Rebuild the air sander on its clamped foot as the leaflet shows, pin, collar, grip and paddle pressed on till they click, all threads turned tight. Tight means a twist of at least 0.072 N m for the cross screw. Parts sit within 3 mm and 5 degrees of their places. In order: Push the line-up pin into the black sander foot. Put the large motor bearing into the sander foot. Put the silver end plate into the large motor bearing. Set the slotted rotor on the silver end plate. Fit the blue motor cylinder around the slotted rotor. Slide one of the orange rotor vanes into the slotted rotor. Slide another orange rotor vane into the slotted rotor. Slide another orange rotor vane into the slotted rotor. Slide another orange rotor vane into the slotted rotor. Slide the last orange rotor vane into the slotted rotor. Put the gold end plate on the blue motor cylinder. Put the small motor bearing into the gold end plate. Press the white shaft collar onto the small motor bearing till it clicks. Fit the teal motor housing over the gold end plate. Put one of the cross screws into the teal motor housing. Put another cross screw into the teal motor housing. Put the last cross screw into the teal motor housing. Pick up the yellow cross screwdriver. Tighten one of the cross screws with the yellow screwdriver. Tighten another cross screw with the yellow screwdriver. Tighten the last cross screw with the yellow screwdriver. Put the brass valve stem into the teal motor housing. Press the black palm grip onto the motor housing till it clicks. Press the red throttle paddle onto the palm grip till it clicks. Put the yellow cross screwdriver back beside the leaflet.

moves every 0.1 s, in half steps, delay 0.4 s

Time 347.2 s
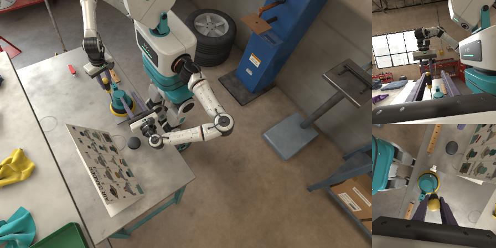C562 R416744427500600500437500422033e405656499 L448724400444494582583500556048e557711360

R503500501500386500500
R500500500499388498500
R500500500499388498500
R500500500500386500500
R500500500500386500500e486524497
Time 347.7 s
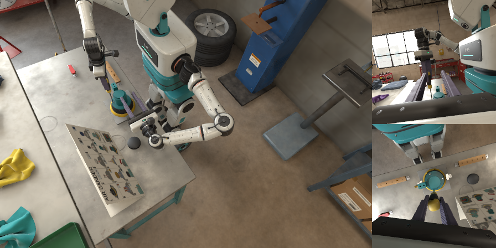C562 R416744427500600500530501405033e397663498 L448724400444494582583500556048e557711360

R500500500500388500500
R501500502500388500500
R501500502500386500500
R500500500500386500500
R500500500500386500500
